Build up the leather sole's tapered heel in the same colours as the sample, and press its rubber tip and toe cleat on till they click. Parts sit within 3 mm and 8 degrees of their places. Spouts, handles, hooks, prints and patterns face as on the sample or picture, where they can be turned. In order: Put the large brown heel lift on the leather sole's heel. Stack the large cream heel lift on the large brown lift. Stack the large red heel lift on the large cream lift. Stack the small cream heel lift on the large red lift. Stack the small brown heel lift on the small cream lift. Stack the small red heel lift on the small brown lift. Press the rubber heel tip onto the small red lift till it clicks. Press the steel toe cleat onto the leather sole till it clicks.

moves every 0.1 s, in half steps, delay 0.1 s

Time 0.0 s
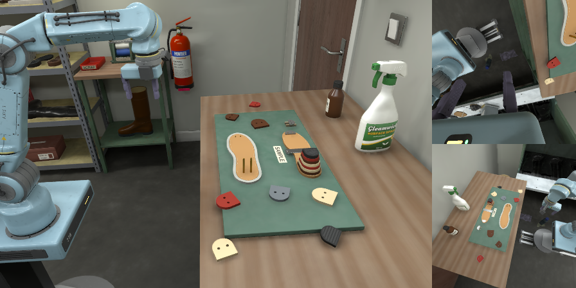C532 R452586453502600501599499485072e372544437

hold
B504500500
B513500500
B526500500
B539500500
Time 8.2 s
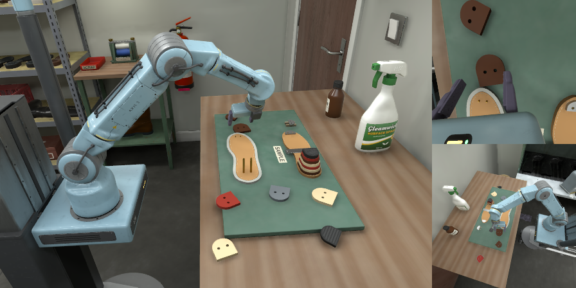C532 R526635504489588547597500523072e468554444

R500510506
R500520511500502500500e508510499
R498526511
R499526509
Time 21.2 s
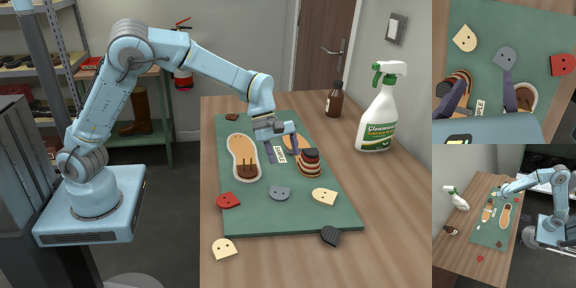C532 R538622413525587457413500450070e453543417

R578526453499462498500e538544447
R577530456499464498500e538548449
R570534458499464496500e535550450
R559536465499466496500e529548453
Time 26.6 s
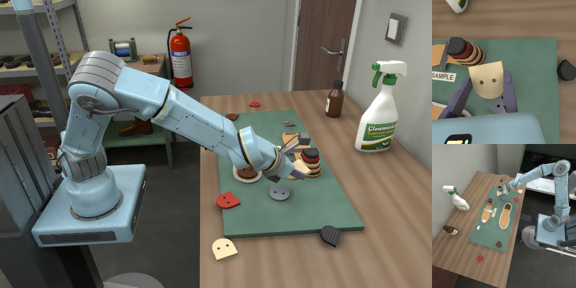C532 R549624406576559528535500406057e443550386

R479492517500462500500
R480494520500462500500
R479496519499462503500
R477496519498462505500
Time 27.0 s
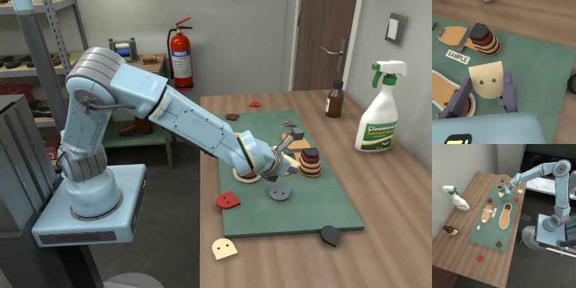C532 R545623410565559549560500420057e443549388

R476496522496462506500
R476496520493460505500
R476496520493462505500
R474498521493462505500
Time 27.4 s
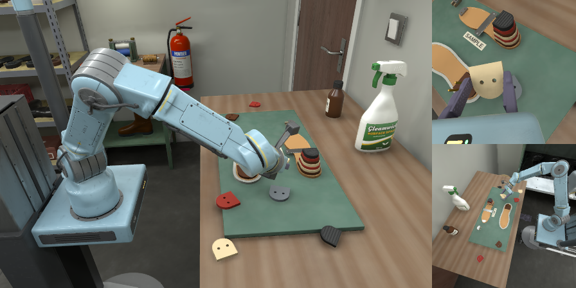C532 R539622415546563563581500441057e446550389

R474500521491462505500
R476500520489464506500
R476502520485466506500
R475504518482466505500
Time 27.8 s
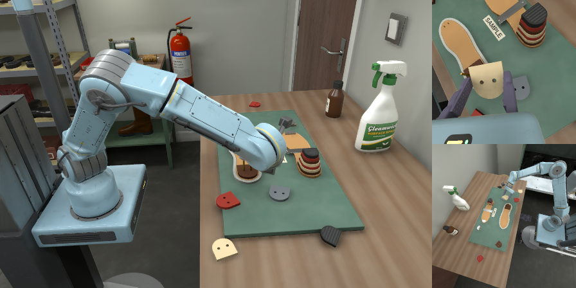C532 R534622419525569568594500465057e448550392

R475504518481466505500
R477504517480468503500
R477504517480470503500
R478504515482474503500
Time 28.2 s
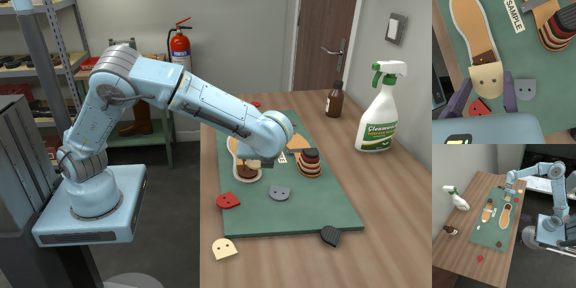C532 R528623423506579561599500490057e451549397

R483504513485480501500
R488502507489486500500
R493502505494492500500
hold
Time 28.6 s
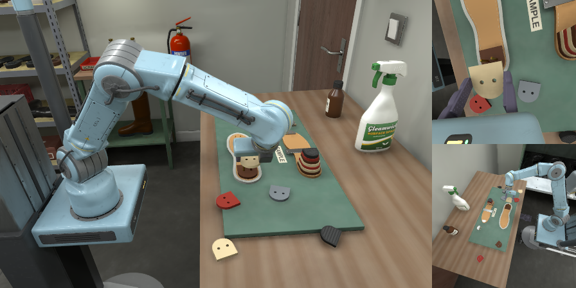C532 R525623425498585553600500504057e451548400

hold
hold
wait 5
R500500504
R499502509e497502497
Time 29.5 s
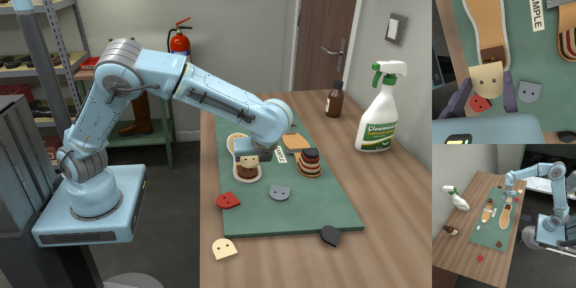C532 R525623425498585552600500504057e451548400

R497502520
R498504529
R498504535
R498506533
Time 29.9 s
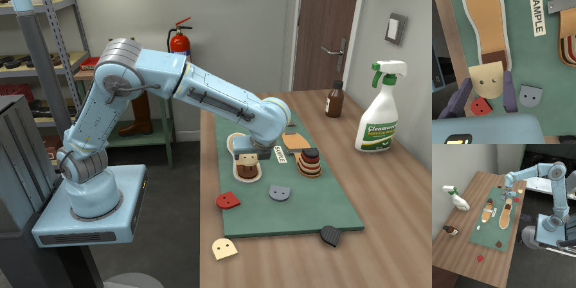C532 R524624430498585552600500504057e451548402

R498508522
R499510513
R500510504
R501510502
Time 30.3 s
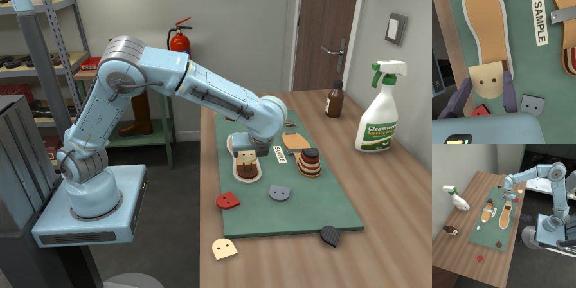C532 R524626435498585552600500504057e452548403

R500510500
R500510500
hold
hold
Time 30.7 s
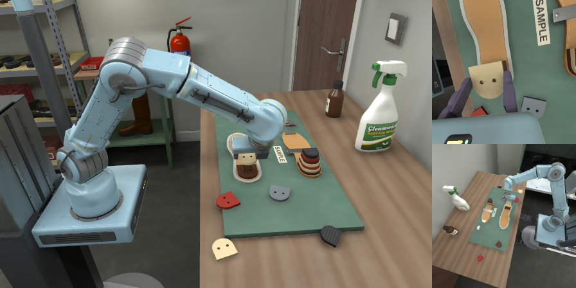C532 R524628435498585552600500504057e453548403

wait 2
R500506500
R500512500
R500524500
R500534500
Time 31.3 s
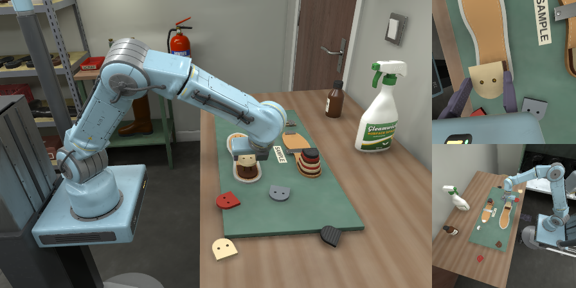C532 R524630435498585552600500504057e454549402

R500538500
R500532500
R500522500
R500512500
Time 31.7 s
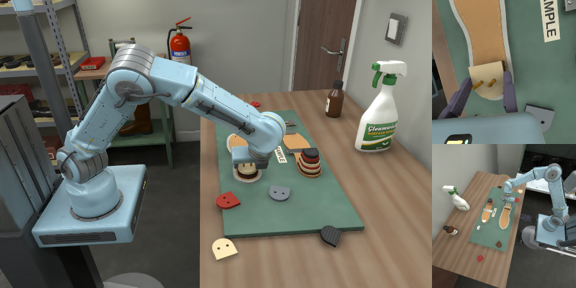C532 R524637435497585553600500504057e456552401

hold
hold
R500502500499502498511
hold
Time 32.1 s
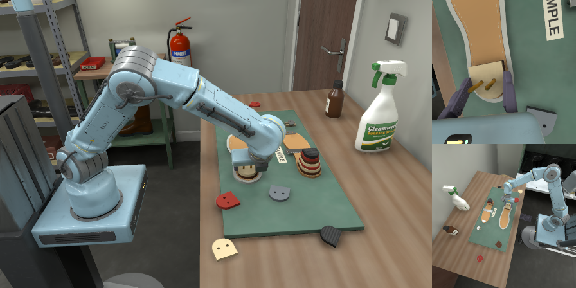C532 R524638435498585552600500504057e456552401

hold
hold
R502500499
R504500500
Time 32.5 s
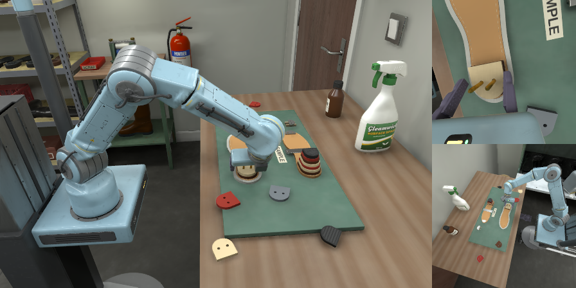C532 R524638435498585552600500503068e456552401

R504498500
R503494501
R500482500
R500468500
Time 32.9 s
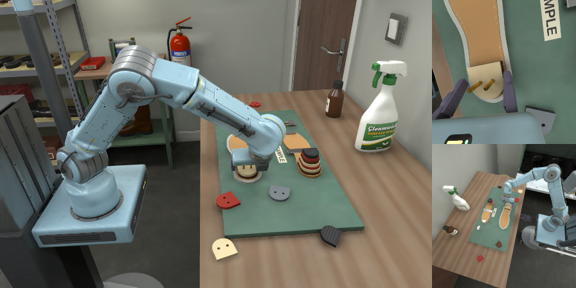C532 R525637435498585552600500503068e456551402

R499454498e483484500
R499442496501504502500
R499442492500510500500
R496452491500518500500
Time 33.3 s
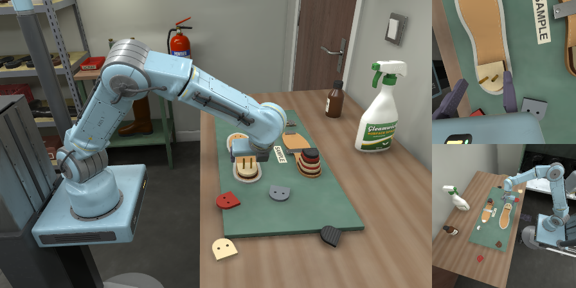C532 R525626434499585552600500501068e451546403

R494466483500526500500
R491482478500532500500
R491492478500536500500
R491498476498538501500
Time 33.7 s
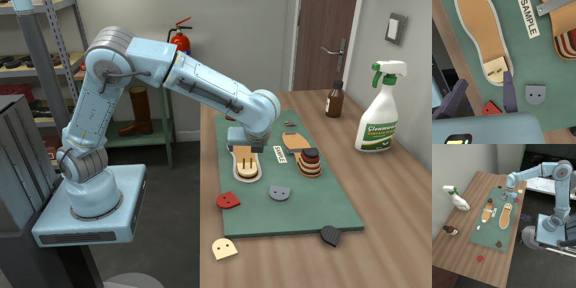C532 R523620430510585551598500481068e444541405

R490498474498538501500
R488500475498540501500
R486500475500538500500
R487502477500538500500
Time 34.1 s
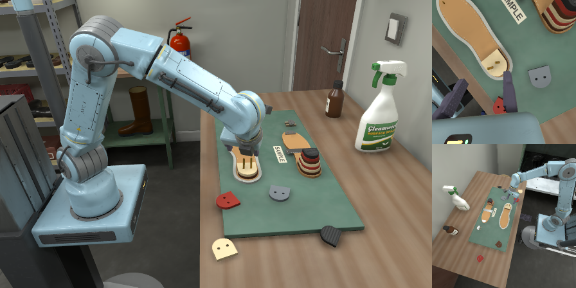C532 R521620425524586545588500452068e437536409

R486502475498538501500
R485502478499538503500
R485504478498538501500
R484504476498540501500
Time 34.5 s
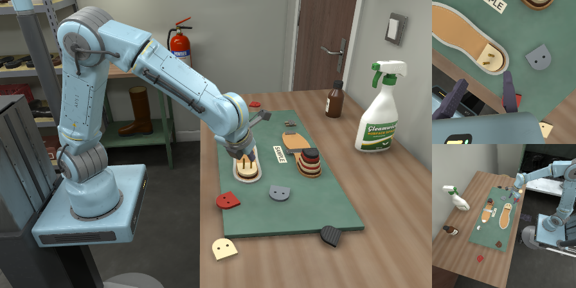C532 R518620420535586536571500429068e431532414

R483502477500540500500
R483502479500538500500
R483504479499538503500
R482504481499538503500
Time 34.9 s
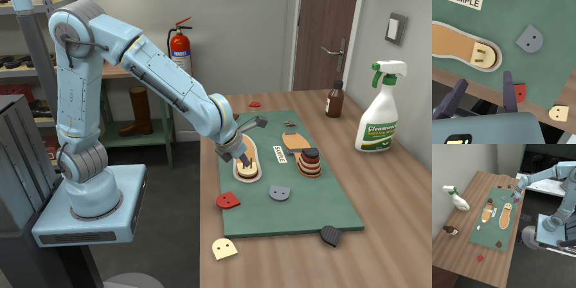C532 R514621415544587523547500412068e426529419

R482506481500538500500
R482506481500538500500
R482506481499538503500
R481506484499538503500
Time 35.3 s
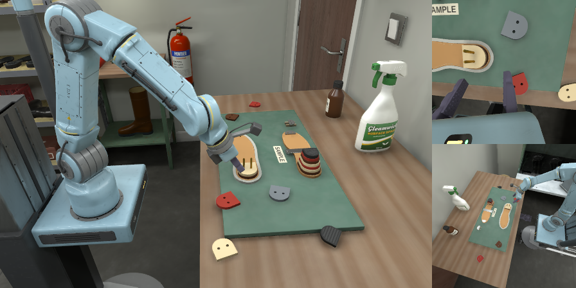C532 R510622410548587510519500402068e423528424

R481508484500540500500
R479508484500540500500
R479508484501538502500
R482506486501538502500
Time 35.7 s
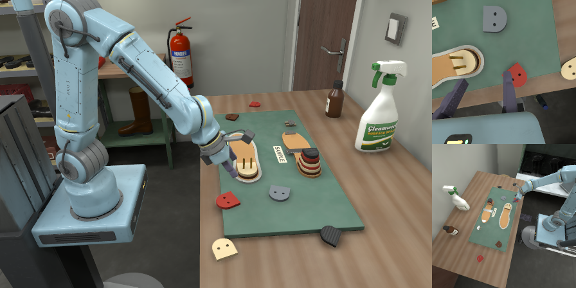C532 R506624407548588495489500401068e421527429

R484508487499534503500
R488506492498524501500
R492504495500518500500
R492504495501516502500
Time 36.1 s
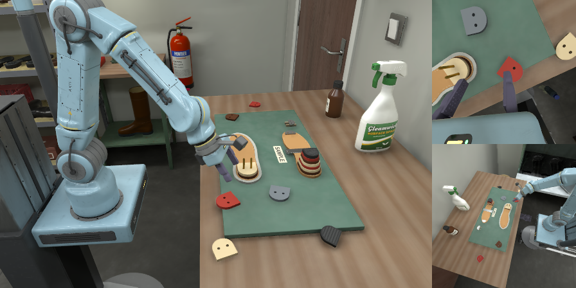C532 R502625405545588485468500405068e422526434

R492504497501514502500
R492504497500516500500
R491506493500520500500
R489506493500520500500
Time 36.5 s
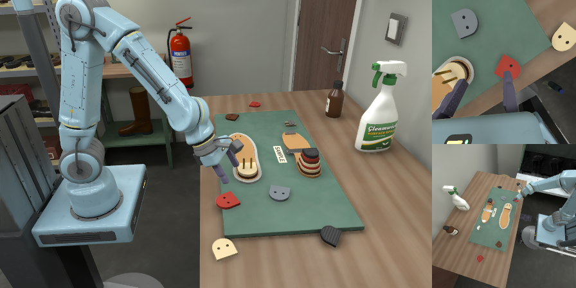C532 R501626403543588480456500410068e424527441

R489506493501522502500
R486508492501528502500
R486512492499534503500
R483514489498536501500
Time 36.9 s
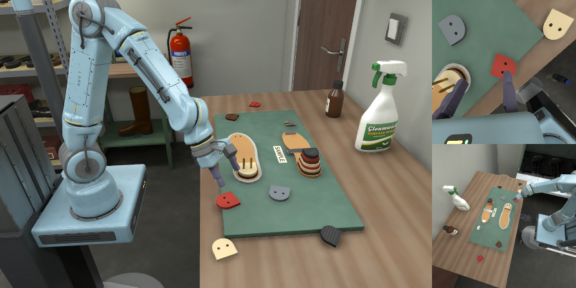C532 R498628402537589473440500420068e429530454

R481516490500538500500
R482518492501538502500
R488518496501536502500
R491518499500530500500
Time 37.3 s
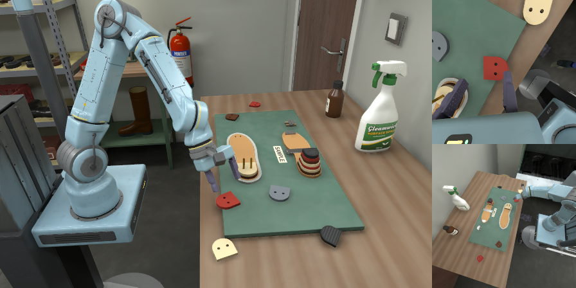C532 R494631400527589464420500440068e438539470

R494518500500524500500
R496514500500516500500e529540542
R498508501500508500500e520528529
R498504501e509514514
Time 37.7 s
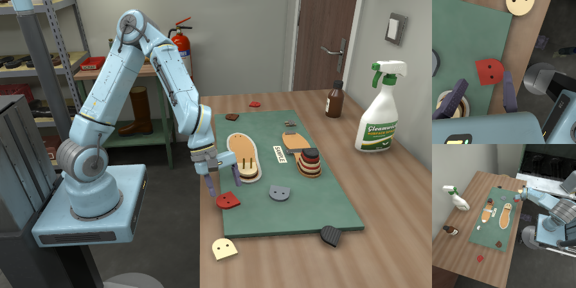C532 R493634401522589460411501453068e444547480

Re503504503
hold
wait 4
R501506497
R502516495501502502500e518512502
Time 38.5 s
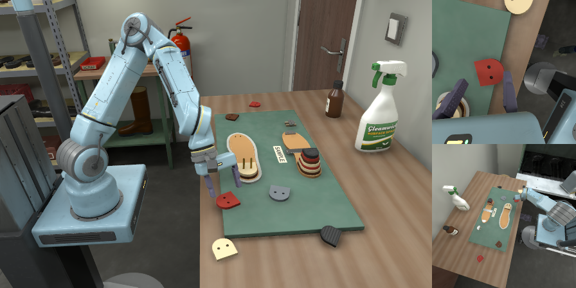C532 R493635401521589460411501454068e444547480

R503526492e530524506
R505532492500502500500e534526504
R502526493e525520503
R501514497e513514506
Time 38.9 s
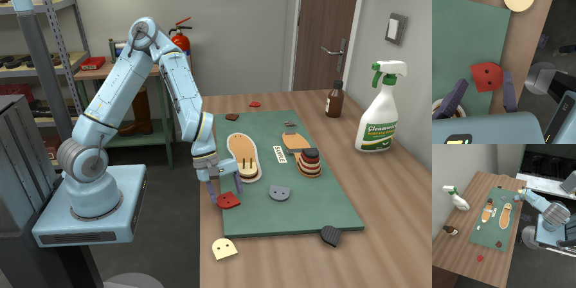C532 R494640399520589460411500455068e451552481

R500504500
hold
hold
hold
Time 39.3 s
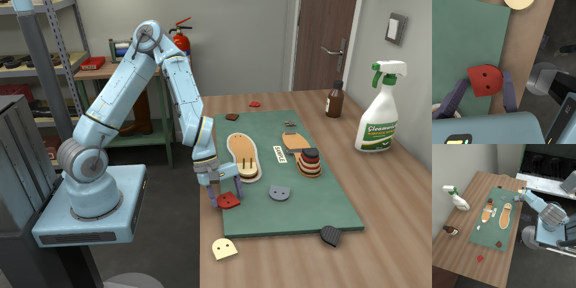C532 R494641399520589460411500455068e451553481

R500500500500500500479
hold
hold
hold
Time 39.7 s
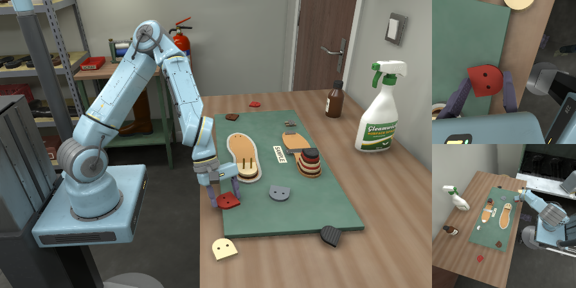C532 R494641399520589460411500455056e451553481

hold
hold
hold
R500498500
R500494500e503510514
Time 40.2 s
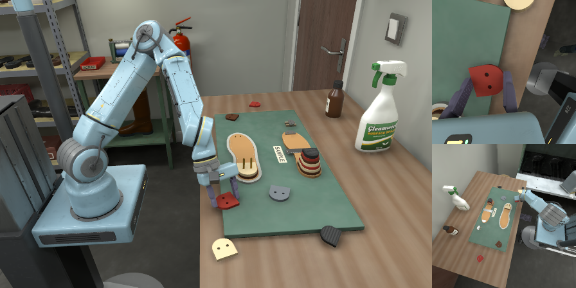C532 R494641399520589460411500455056e451553481

R501484502500498500500e499512520
R502476506498496501500e492504518
R503468507498490501500e484496515
R506464511500482500500e479492512
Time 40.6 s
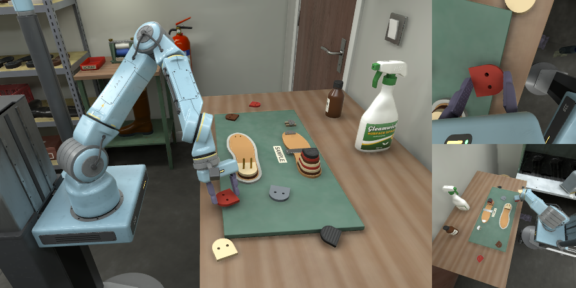C532 R494637399521589460412500453056e449554485

R509466518500474500500e468478499
R510470522500468500500e458462484
R512474525500464500500
R513478527500464500500
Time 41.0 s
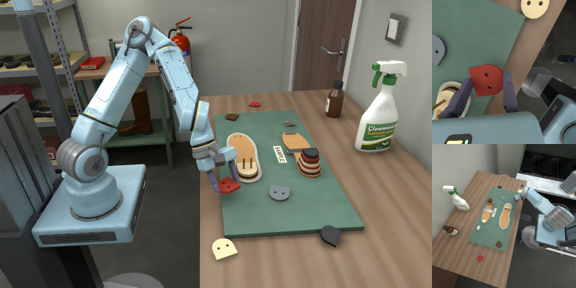C532 R496630403529589465424500436056e441547483

R513480529502464499500
R513482529502464499500
R515484528500462500500
R516488530500462500500
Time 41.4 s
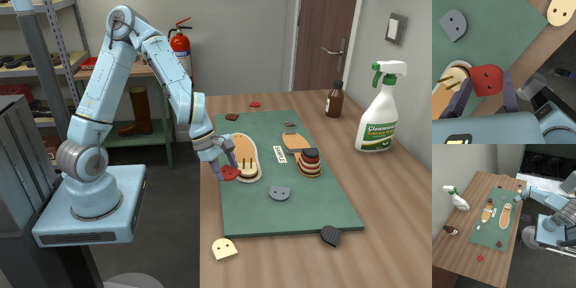C532 R499626410538589475444500417056e432538475

R514490531500462500500e465464443
R514490531502462499500e469466441
R516492530502462499500e479476450
R517494534500464500500e486482458
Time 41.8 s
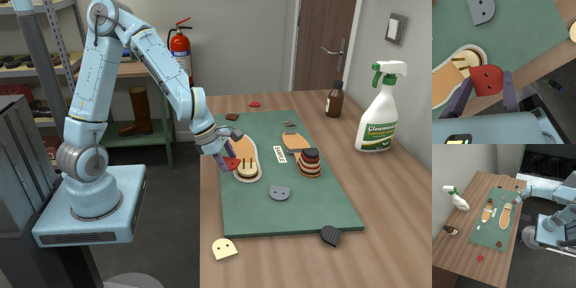C532 R502624416543589487470500404056e426532464

R514498531500466500500e491486465
R511500530500466500500
R512502525500472500500
R509502518502480499500
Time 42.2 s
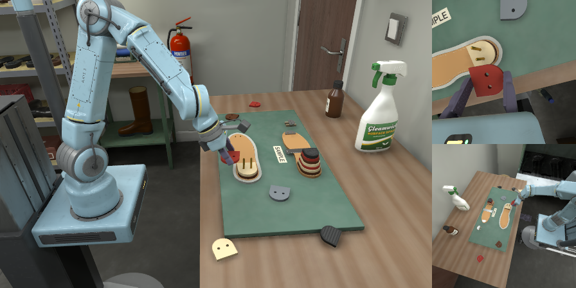C532 R505623423545589498496500400056e425530457

R504502511502488499500
R502500506500494500500
hold
hold
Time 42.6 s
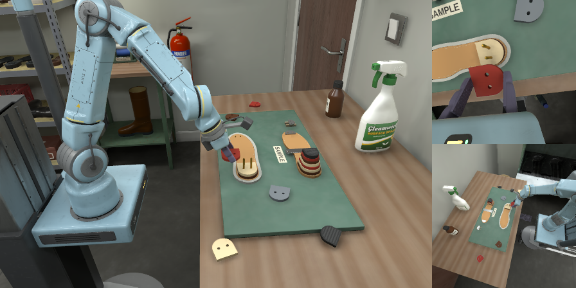C532 R506624425546589502504500400056e426530456

hold
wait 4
R504500500
R511500502
R527502503
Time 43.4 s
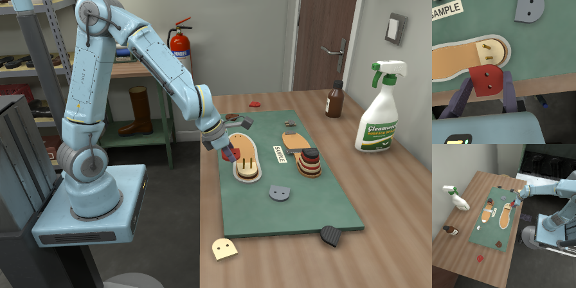C532 R507624425546589502504500400056e427530457

R539504502
R544506503
R541506501
R529506502
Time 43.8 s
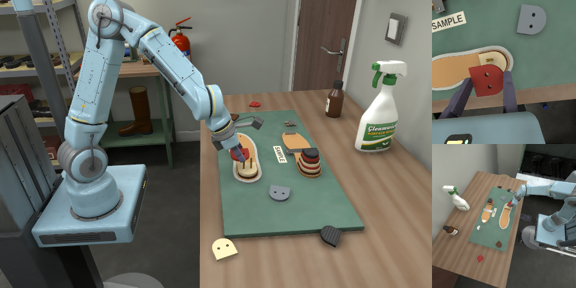C532 R515625426545589502504500400056e435534460

R517506500
R507508502
R503510501
R500510500
